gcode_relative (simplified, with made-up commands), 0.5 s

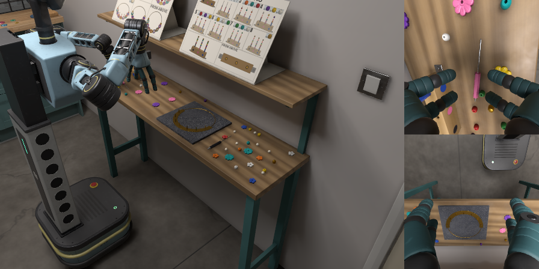R 251 -351 1071, 0 0 -100, 0 100 0, 112, tips 19 -66 131, 19 66 131, -19 66 131, -19 -66 131. L 446 145 854, 32 -12 -94, -93 16 -34, 40, tips 19 28 112, 19 -28 113, -19 -28 112, -19 28 112. Base. Camera -412 -1419 1706, 55 59 -58, 73 -68 1

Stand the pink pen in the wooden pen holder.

T2 G91 G1 X2.1 Y0.8 Z-20.3 A0.3 B9.8 C-1.8 S33.9
T2 M100 (thumb) 0.0 -2.2 -1.4
T2 M100 (index) 0.0 2.7 -1.8
T2 M100 (middle) 0.0 3.0 -1.2
T2 M100 (ring) 0.0 -2.8 -1.4
